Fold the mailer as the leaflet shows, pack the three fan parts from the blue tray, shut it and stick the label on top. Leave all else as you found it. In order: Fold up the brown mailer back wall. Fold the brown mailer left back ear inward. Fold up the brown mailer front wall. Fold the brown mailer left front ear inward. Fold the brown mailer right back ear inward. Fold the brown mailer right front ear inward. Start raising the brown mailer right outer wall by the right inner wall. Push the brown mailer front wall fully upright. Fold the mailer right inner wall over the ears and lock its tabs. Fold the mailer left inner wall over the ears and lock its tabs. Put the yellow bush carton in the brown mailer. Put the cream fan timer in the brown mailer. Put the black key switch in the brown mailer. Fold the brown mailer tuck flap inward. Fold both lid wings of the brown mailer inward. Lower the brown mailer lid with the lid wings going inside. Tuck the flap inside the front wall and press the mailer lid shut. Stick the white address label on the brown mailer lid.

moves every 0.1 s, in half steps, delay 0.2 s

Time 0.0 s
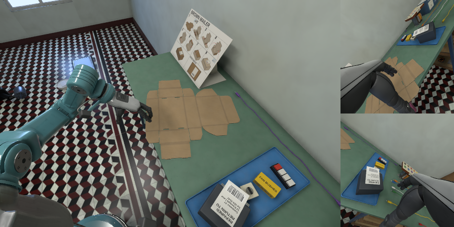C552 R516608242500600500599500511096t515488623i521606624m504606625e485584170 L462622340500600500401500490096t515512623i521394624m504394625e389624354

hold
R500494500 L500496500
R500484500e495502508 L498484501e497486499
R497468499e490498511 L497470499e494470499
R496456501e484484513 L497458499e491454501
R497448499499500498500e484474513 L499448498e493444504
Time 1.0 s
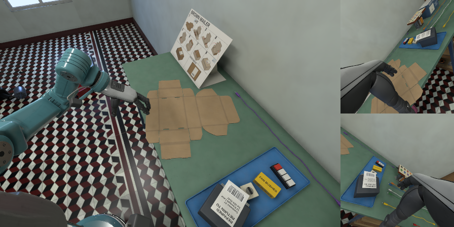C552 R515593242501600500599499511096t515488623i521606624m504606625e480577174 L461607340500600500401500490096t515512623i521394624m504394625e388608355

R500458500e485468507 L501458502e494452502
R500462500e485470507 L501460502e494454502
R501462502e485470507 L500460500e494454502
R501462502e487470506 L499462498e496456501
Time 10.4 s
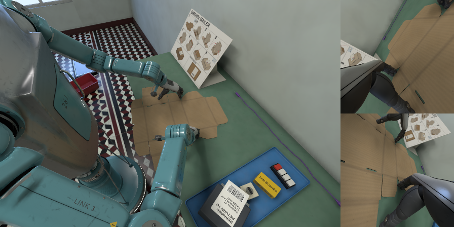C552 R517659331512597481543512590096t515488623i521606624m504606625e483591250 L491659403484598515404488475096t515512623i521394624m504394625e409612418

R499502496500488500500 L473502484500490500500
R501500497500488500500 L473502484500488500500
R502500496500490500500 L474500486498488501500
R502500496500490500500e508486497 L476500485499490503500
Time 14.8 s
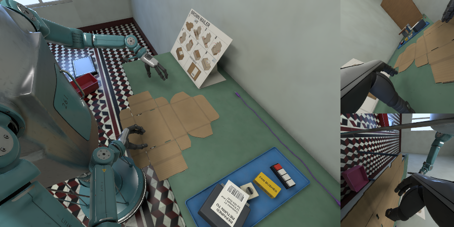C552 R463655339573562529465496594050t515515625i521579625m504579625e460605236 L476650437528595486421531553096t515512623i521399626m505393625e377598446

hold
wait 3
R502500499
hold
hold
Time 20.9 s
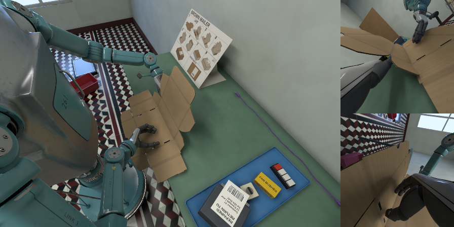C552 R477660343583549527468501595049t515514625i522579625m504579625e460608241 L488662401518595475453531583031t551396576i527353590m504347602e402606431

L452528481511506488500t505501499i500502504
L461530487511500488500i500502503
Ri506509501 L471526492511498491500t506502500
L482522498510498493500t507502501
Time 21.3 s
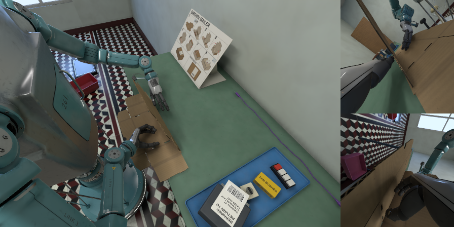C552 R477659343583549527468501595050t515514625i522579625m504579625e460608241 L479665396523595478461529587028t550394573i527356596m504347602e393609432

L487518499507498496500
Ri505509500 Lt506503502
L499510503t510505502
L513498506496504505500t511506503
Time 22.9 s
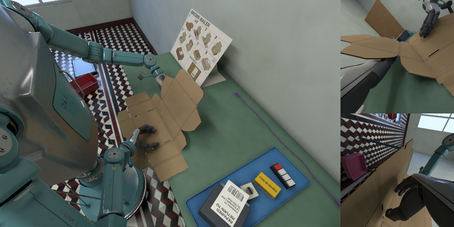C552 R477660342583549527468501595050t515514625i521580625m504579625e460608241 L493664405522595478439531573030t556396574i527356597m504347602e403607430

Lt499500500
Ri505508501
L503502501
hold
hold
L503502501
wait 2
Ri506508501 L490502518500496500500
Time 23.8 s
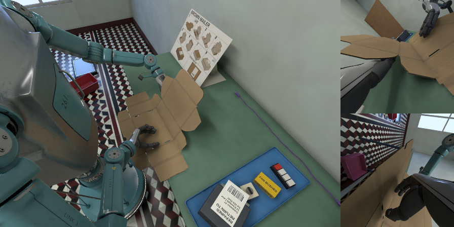C552 R477660342583549527468501595050t515514625i521580625m504579625e460608241 L493664405522595478439531573030t555396574i527356597m504347602e403607430

L477502539500492500500
L462502563500488500500
L454502575500484500500
Ri506508500 L449502583500482500500
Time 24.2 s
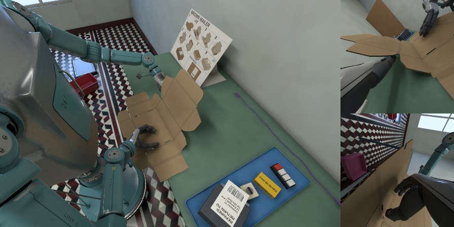C552 R477660342583549527468501595050t515514625i521579626m504579625e460608241 L489664412523595480435531570030t555396574i527356597m504347602e397607433

L446502583500482500500
L447498580500482500500e441482531
L448490574500482500500
L453468552500480500500
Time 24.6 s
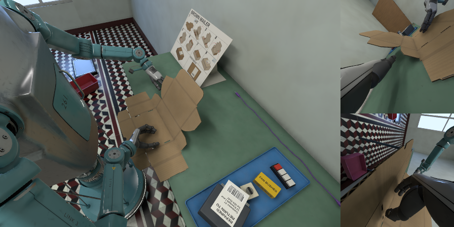C552 R477660343583549527468501595050t515514625i521579625m504579625e460608241 L478664429526595483427531561030t555396574i527356597m504347602e384605439

L458448530500478500500
Ri505508500 L466444510501482502500
L477454501500486500500
L490474499498492501500
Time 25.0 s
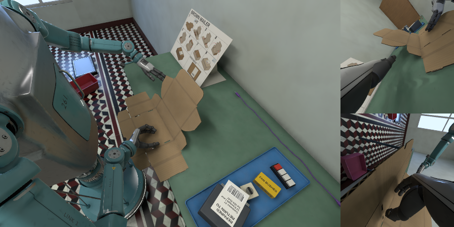C552 R477660343583549527468501595050t515514625i521580625m504579625e460608241 L468655437528595487419531550030t555396574i527356597m504347602e370597445

hold
Ri505507501 L503500501500500500500
hold
hold
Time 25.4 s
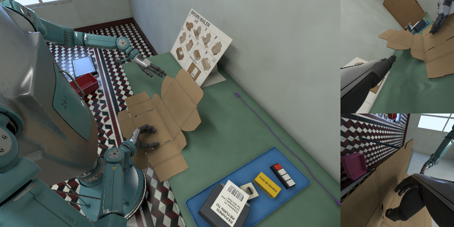C552 R477660343583549527468501595050t515514625i521580625m504579625e460608241 L467651436528595488417531547030t555396574i527356597m504347602e367595447

Lt503502501i500502502m500500501
Lt519518511i498510510m500506506
Lt522547530i497518518m500521517
Lt501575544i496527521m500530519
Lt457590540i496527517m500536515
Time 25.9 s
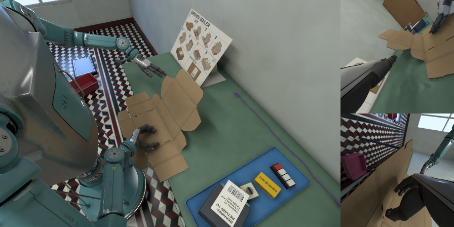C552 R477660343583549527468501595050t515514625i521579625m504579625e460608241 L467651436529595488417531547034t567405580i526362603m504350606e367595447

Ri505507501 Lt442573522i498518510m500526508
Lt455544505i499511505m500516504
Lt481520497m500506501
Lt491508497
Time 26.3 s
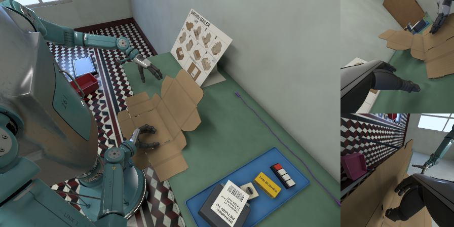C552 R477660343583549527468501595050t515514625i521579625m504579625e460608241 L467651436529595488417531547095t530500626i522391623m504389625e367595447

R505508497492500505500 L504502495498502504500t495494501i500506502m500507500
R506494494488498518500 L507504486493504512500t496486501i500511501m500512500
R506484498485494529500 L514508477489508517500t498484501i500512501m500512500
R503484508485494536500i503504500 L515508471489510519500t499489500i500510500m500512500
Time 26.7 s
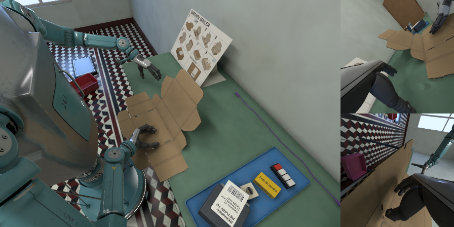C552 R477659342581552527468502595050t515514625i522581626m504579625e463606241 L467651435527595487417530547096t516508624i521397625m504397625e369595447

R504486517485494539500i499500500 L514508470489510519500t500490500i500510500m500512500
R504490521485494539500i496495499 L514508470487510520500t500495500i500510500m500512500
R506494524486494538500i496494499 L515510469487510520500t500495500i500510500m500506500
R507498526486496538500 L515508469487510520500t500497500i500503500m500505500
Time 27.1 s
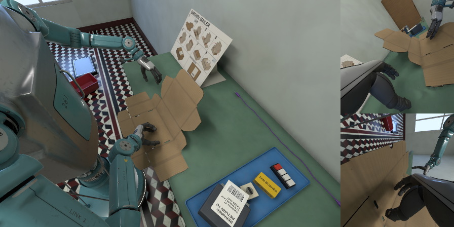C552 R478657345562575523463503593052t515514625i524584626m504579625e474598245 L470653428510597476417522551061t515491625i521414626m505415625e378597446

R509498525487496539500i499498500 L514508470487508520500t500497500i500503500m500504500
R509498525487496539500 L514508470487510520500t500497500
R508498523487496539500e553442556 L515510469489510519500t500498500i500503500m500501500
R506500524486496540500e552438562 L515510469489510519500t500492499i500507499m500503499
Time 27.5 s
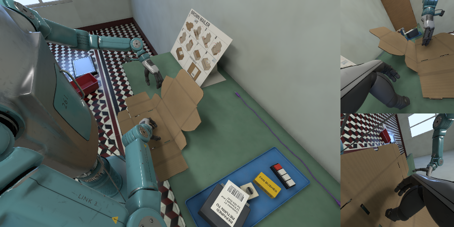C552 R479657349542589517459501591050t515514625i521580625m504579625e485589254 L472655422496595468418515554054t515488625i521419626m505420625e388599443

R508502523486496538500 L515512469487510520500t500499500i500502500m500501500
R507506522487496535500 L515510469487510520500i500499500m499500500
R506514517490498525500 L513508468487510520500
R502524511 L511508469489510519500i500498500m500499500
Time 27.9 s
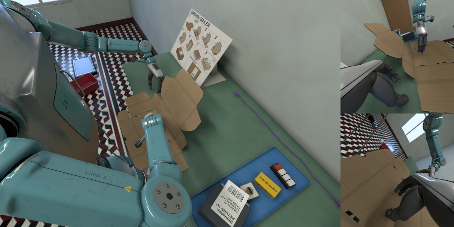C552 R480658354514599508456499590050t515514625i521580625m504579625e494578266 L475657415478589459421508560047t515484624i521423626m504422625e401600439

R498526501501500504500 L494506476484512513500
L466498484479514501500
L450494489479514490500
L454492485481516479500
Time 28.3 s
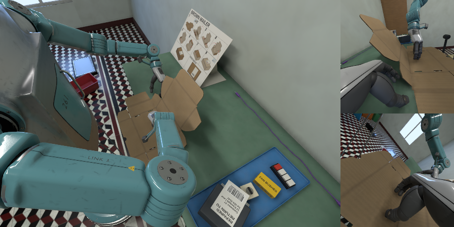C552 R480660356509599507456498590051t515514624i521580625m504579625e494578270 L473657409467581452425509566050t515486625i521421626m504421625e407600435

R498516497 L465492475488516470500
Rt500502500 L472492468493514467500e449512509
L479492464503510467500
L484492458511508466500
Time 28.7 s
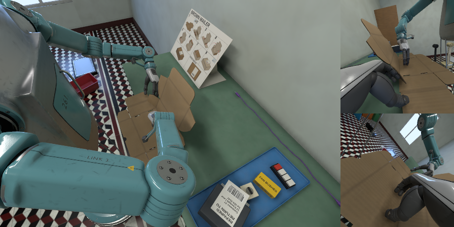C552 R480660356509599506456499590051t515513624i521579625m504579625e494577270 L465655404478582448437529572050t515486625i521421626m504421625e397604436

L491494456519506466500
L496496457520504468500i500499499
Rt499503500 L503496460523504469500
L508498461524504470500
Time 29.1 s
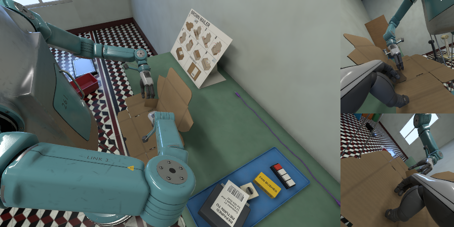C552 R480660356509599506456498590051t515513624i521579625m504579625e494577270 L463654397494590457446533577049t515486625i521421626m504422625e386605438

L514502462527504475500i500500501
L519506464530504483500i500500501m500498501
R498516497 L528506465532504494500
Rt499504501 L535508465531502504500
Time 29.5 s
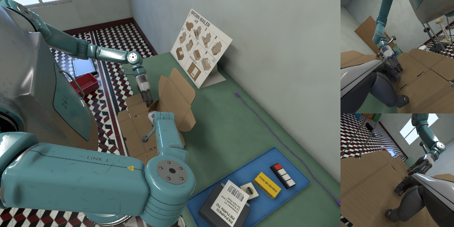C552 R480660356509599506456498590051t515513624i521579625m504579625e494578270 L465655390511596474455528585050t515486625i521420625m504422625e384606438

Ri499500500 L540508474525500512500
L545508485515502519500m499499500
L536506493506502517500
Ri501500500 L519504497
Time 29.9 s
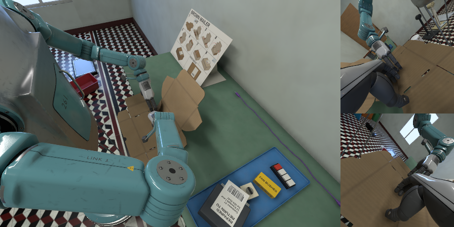C552 R480660356509599506456499590050t515514625i521580625m504579625e494577270 L473656384504600494456508589050t515486625i521420626m504421626e397606434

Ri501500500 L497502502499498498500m500499500
L483498506498498489500m500498500
L468496514490498485500
L459492522482498483500m500500499
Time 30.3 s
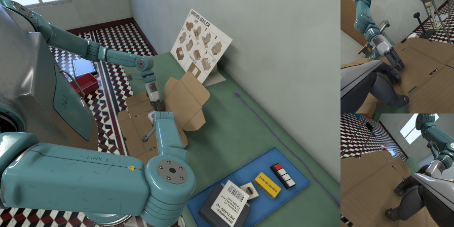C552 R480660356509599506456499590050t515514625i521579625m504579625e494577270 L474656384504600494455507589051t515486625i521420626m504420626e397606434

Rt499503499 L460492531473498489500
L469494537468498499500
Rt499504499 L480496539466496510500m500501501
L487498539468496521500
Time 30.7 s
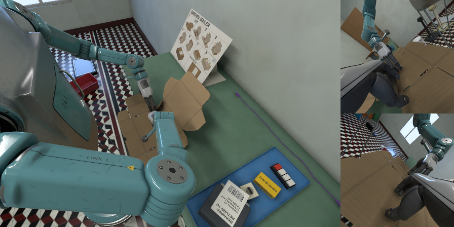C552 R480660356509599506456499590051t515514624i521579625m504579625e494577270 L466655389511597477455525586051t515486625i521420626m504420625e384606438

L491502537474496526500
Rt499504500 L494502535478498529500
L496504527484498523500
L500502514492498513500
